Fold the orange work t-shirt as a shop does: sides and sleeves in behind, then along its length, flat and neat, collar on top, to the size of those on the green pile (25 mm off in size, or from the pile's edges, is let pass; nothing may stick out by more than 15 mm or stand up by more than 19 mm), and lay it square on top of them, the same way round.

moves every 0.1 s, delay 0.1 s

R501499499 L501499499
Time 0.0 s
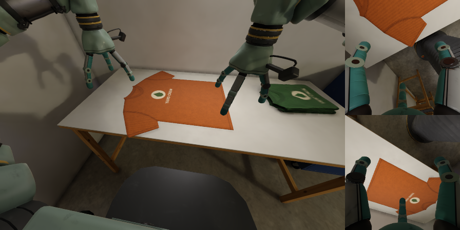C546 R547556324500600500401500515142t500418647i571541647m429541647e605519291 L440554355500600500599500485143t500582647i571459647m429459647e394515306 E509545

E490497
E466490
E432481
L500498498 E399472
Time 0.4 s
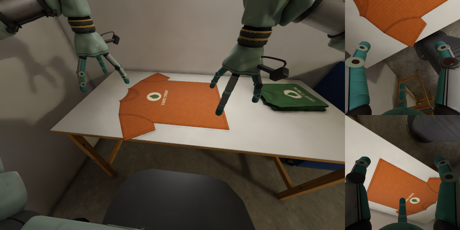C545 R540556327500600500400500508142t500418647i571541647m429541647e600519298 L431555351500600500600500492143t500582647i571459647m429459647e389516298 E505544

E377466
E370464
E382467
E410475
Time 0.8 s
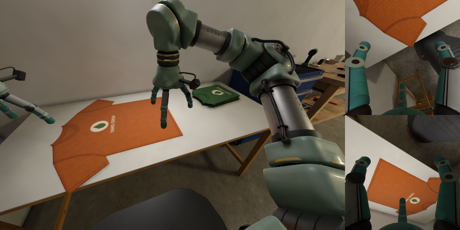C537 R489559334500600500408500460142t500418647i571541647m429541647e555522337 L381558303500600500592500540143t500582647i571459647m429459647e369519236 E476536

E446485
R501499499
hold
hold
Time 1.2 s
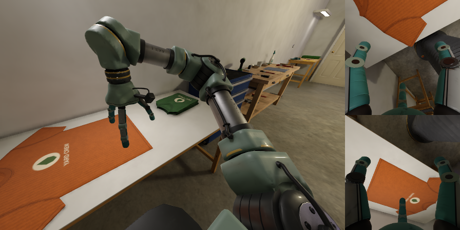C533 R463561328500600500421500439142t500418647i571541647m429541647e527524347 L367559271500600500579500561143t500582647i571459647m429459647e370520204 E462532

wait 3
E505502
E524510
E555523
E589537
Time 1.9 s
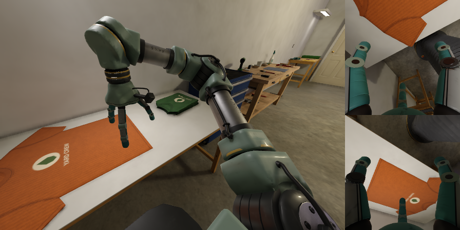C533 R465561328500600500420500440142t500418647i571541647m429541647e529524346 L367559274500600500580500560143t500582647i571459647m429459647e370520206 E463533

E611547
E616549
E600542
E568528
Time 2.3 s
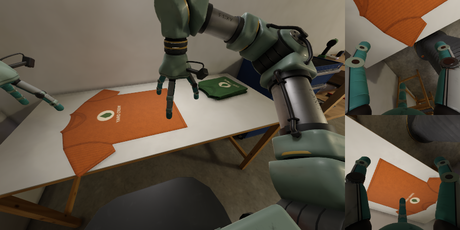C543 R507557335500600500403500477142t500418647i571541647m429541647e574520326 L396555323500600500597500523143t500582647i571459647m429459647e372516260 E486542

hold
hold
hold
hold
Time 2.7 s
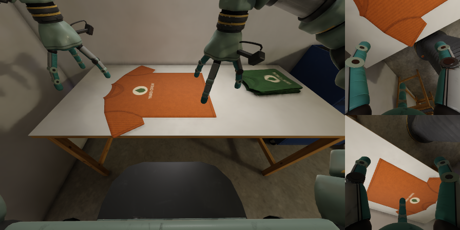C548 R532555331500600500400500500142t500418647i571541647m429541647e594518307 L421553345500600500600500500143t500582647i571459647m429459647e383514289 E500548

hold
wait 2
B505504500
B515511500
B528519501
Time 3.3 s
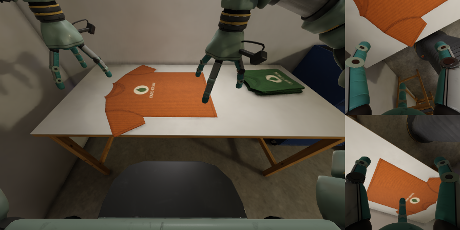C548 R532555331500600500400500500142t500418647i571541647m429541647e594518307 L422553346500600500600500500143t500582647i571459647m429459647e383514290 E500548

B538526501
B544531502
B545532501
B540528501
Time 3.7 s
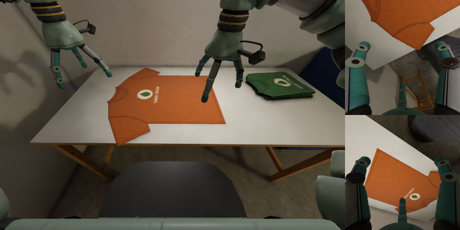C548 R532555332500600500400500500142t500418647i571541647m429541647e593518307 L421553346500600500600500500143t500582647i571459647m429459647e383514291 E500548

B532522501
B520514501
R505497494 B508506500
hold
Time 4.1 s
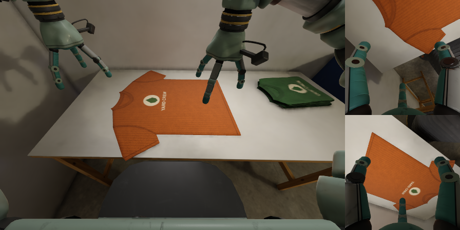C549 R533555330500600499400500500142t500418647i571541647m429541647e596517305 L422553344500600500600500500143t500582647i571459647m429459647e384514288 E500548

hold
hold
hold
hold
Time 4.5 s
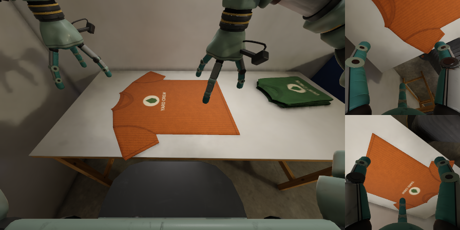C548 R532554331500600500400500500142t500418647i571541647m429541647e594518307 L422552345500600500600500500143t500582647i571459647m429459647e383514290 E500548

hold
hold
hold
hold
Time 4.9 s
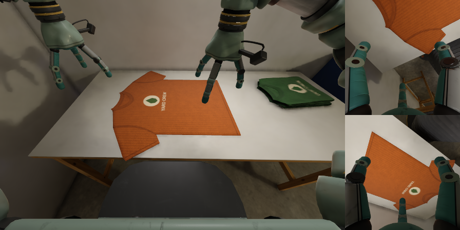C549 R532555331500600500400500500142t500418647i571541647m429541647e595518306 L422553345500600500600500500143t500582647i571459647m429459647e383514289 E500548

hold
hold
R503503500500497500500t500502500i499499500m501499500 L501503500500497500500t500499500i499501500m501501500
R506506501500494500500t500505502i494496503m506496503 L501506499500494500500t500494502i493504503m507504503
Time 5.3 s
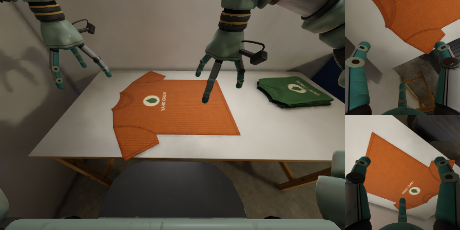C549 R532555331500600500400500500142t500418647i571541647m429541647e594518307 L422553346500600500600500500143t500582647i571459647m429459647e383514290 E500548

R509510502500491500500t500503500i498499500m502499500 L502510500500491500500t500497500i497502500m503502500
R510512504500490500500t500503501i496498502m504498502 L502512500500490500500t500497501i495503502m505503502
R511514505500489500500t500510503i486492504m514492504 L502514501500489500500t500490503i486508504m514508504
R511515505500488500500t500503499i498499499m502499499 L502515501500488500500t500497499i498501499m502501499
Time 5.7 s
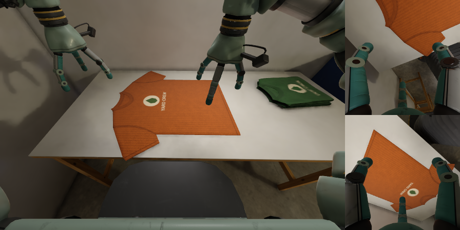C549 R534557332500600500400500492139t500422647i567539648m433539648e596519306 L422556346500600500600500508139t500578647i566462648m434462648e383516291 E500548

R512516505500487500500i497498497m503498497 L502516501500487500500
R513517505500486500500t500502497i502501496m498501496 L502517502500486500500t500498497i502499496m498499496
R514518506500485500500t500502499 L502518502500485500500t500498499i500500498m500500498
R515519507500484500500t500504499i497499499m503499499 L502519502500484500500t500496500i498501499m502501499
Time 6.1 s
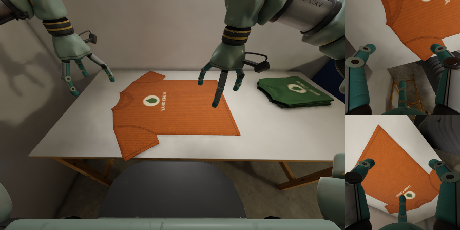C549 R538563334500600500403500478126t500427647i561535647m439535647e600522306 L422562347500600500598500522129t500573647i562464647m438464647e382520292 E500548

R515520507501484500500t500505500i496498500m504498500 L503520502500484500500t500495500i496502500m504502500
R516521507501483500500i496497500m505498500 L503521502501483500500i496502500m504502500
R516521507500483500500t500504500i496497500m504497500 L503522502501483500500i496502500m504502500
R516521507500482500500i495497500m504497500 L503522502500482500500t500497500i496502500m504502500
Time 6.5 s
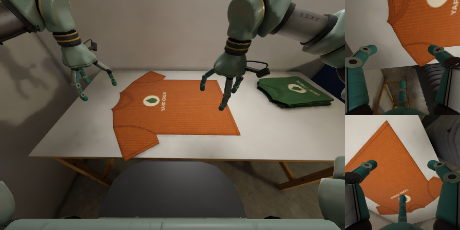C549 R543570336500600500408500460118t500433646i558533647m442533647e603526304 L423569348500600500592500540119t500567647i558466647m442466647e381525293 E500548

R517522508500482500500t500502500i495498500m504497500 L502523502500482500500t500498500i496503500m504503500
R517523508500482500500t500506500i495498500m505497500 L502523502500482500500t500494500i496503500m504503500
R517523508500482500500t500503500i496498500 L502523502500482500500t500497500i496503500m504503500
R517523508500482500500t500507500i495497500m505497500 L503523502500481500500t500494500i495502500m505502500
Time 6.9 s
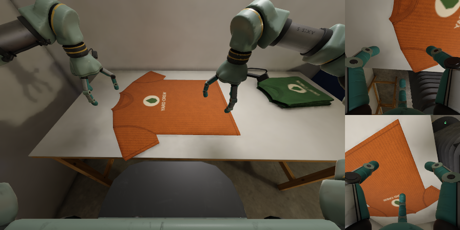C549 R548577339500600500418500442107t500437646i552530646m447530646e607530303 L424576349500600500582500558110t500564647i554469647m446469647e380531295 E500548

R517523508501481500500t500502500 L503524502500481500500i495502500m505502500
R518523508501481500500t500506500i495497500m505497500 L502524503500481500500t500494500i495502500m505502500
R517523508501481500500t500502500i494496500m506497500 L502524503500481500500t500493500i496503500m504503500
R517523508500481500500t500510500i486491499m515492499 L502523503500481500500t500495500i496503500m504503500
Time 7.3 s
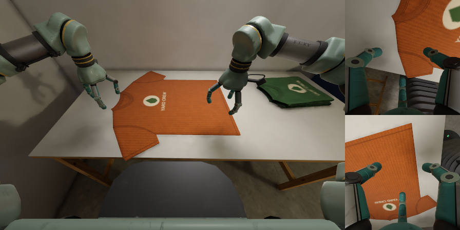C549 R554585342500600500432500426096t500442646i548528646m452527646e610534301 L424585350500600500568500574098t500558647i549472646m451472646e380536296 E500548

R517523508500482500500t500503500i497498500m503498500 L503523502501482500500t500494500i496503500m504503500
R517522508500482500500t500506500i498499500m502499500 L503523502500482501500i495503500m505502500
R516521507500482500500t500501500i498499500m502499500 L502523502500482501500t500499500i495502500m505502500
R516521507500483500500t500506500i488494499m512493499 L502522502500483500500t500496500i495502500m504502500
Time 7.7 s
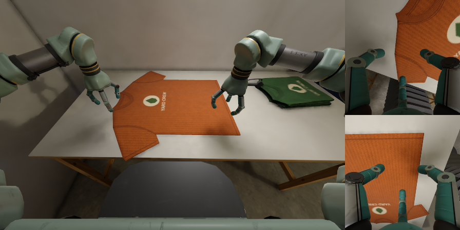C549 R559593345500600500450500414080t500448646i540523646m460523646e613537300 L425593351500600500550500586086t500550647i544475646m456475646e380542297 E500548

R515521507500483500500i498499500m502499500 L502521502501483500500t500495500i496502500m504503500
R515520507501484500500t500505500i499499500m501499500 L502520502501484500500i496503500m504503500
R514519506501484500500t500505500i502501501m498501501 L502519502500484500500t500495500i496503500m504503500
R514518506501485500500t500505500i498499500m502499500 L502518502500485500500t500495500i496503500m504502500
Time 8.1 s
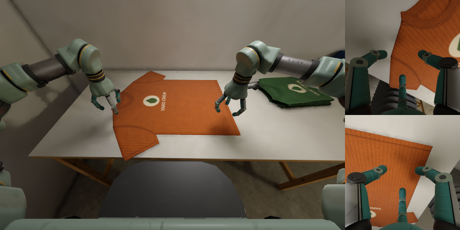C549 R564601348500600500468500405069t500454646i535520646m465520646e615541299 L426600352500600500532500595075t500546647i539477647m461477647e380547298 E500548

R513517506500486500500t500505500 L502517502500486500500t500495500i496502500m504502500
R512516506500487500500t500505500i496498500m504498500 L502517502500487500500t500495500i496502500m504502500
R511515505500488500500t500505500 L502516501500487500500t500495500i496502500m504502500
R510514505500488500500t500505500i496498500m504498500 L501515501500488500500t500495500i496502500m504502500
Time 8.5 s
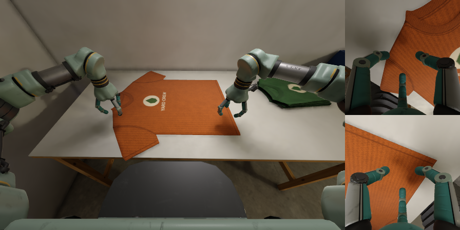C549 R568607350500600500484500401062t500460647i533519646m466519646e616543298 L426606353500600500516500599065t500540647i535480647m465480647e381551299 E500548

R509512504500489500500t500505500i496498500m504498500 L501512501501489500500t500495500i496503500m504503500
R508510503500491500500t500504499i495497499m505497499 L501510501501491500500t500498500i498501500m502501500
R506506502500494500500t500510497i487492496m513492496 L501507500500494500500t500494499i492505498m508505498
R503503500t500503500i497498500m503498500 Lt500499500i498501500m502501500
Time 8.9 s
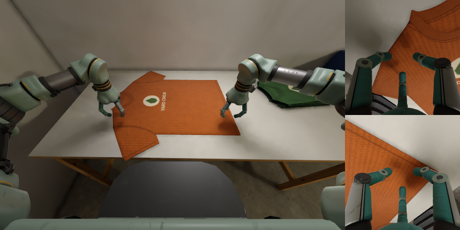C549 R572612352500600500496500400051t500466646i529517646m471517646e616545298 L427611354500600500503500600054t500534647i530483647m469482647e381555299 E500548

Rt500506499i493496498m507496498 Lt500495499i494503499m506503499
Rt500496502i506504502m494504502 Lt500501501i502499501m499499501
Rt500496501
hold
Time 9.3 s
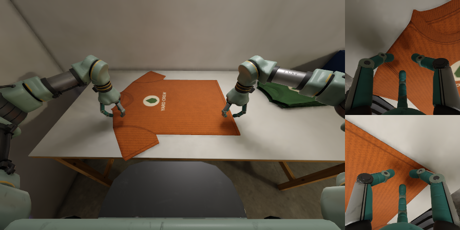C549 R572613353500600500499500400037t500472645i522513645m478513645e617546298 L427613354500600499501501600045t500531646i526485646m474485646e382556300 E500548

Lt500501500
hold
R500497499 L500497498m499500500
hold
hold
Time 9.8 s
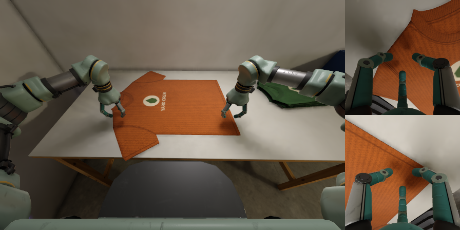C549 R572613352500600500499500400049t500467646i528517646m472517646e617546298 L427613354500600499501501600050t500533647i528484647m472484647e382556300 E500548

R499498498
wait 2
R500499499
R500500499 L500500499
R501502499 L500502499
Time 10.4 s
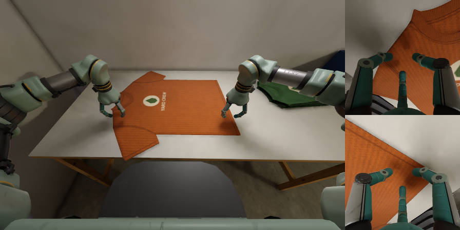C549 R572612352500600500499500400049t500467646i528517646m472517646e617546298 L427612354500600499501501600050t500533647i528484647m471484647e381555300 E500548

R501505499 L500505499
R501508500 L500508499
R500510500 L500509500
R500510500 L500510500
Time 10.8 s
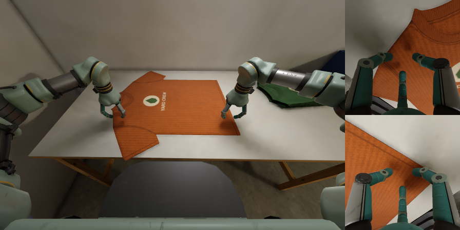C549 R573614353500600500499500400049t500467646i528517646m472517646e617547298 L427614354500600499501501600050t500533647i528484647m471484647e381556300 E500548

R500511499 L500510500
R501510500 L500511499
R501509500 L500510499
R501508500 L500508500
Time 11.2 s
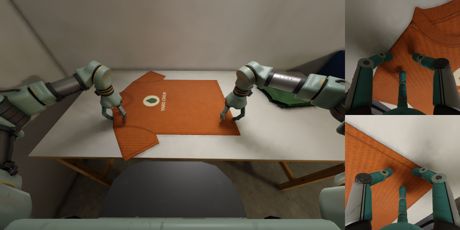C549 R573618353500600500499500400049t500467646i528517646m472517646e617549298 L427618354500600499501501600050t500533647i528484647m471484647e382559300 E500548

R500506499 L500506500
hold
hold
hold
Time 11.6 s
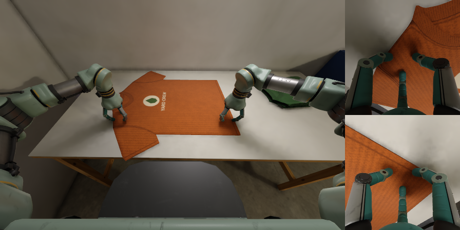C549 R573620353500600499499499400049t500467646i528517646m472517646e616550298 L427620354500600499501501600050t500533647i528484647m471484647e382560300 E500548

hold
R500500499 L500500499
R500501499 L500501499
R500502499 L500502499
R500503499 L500502499
hold
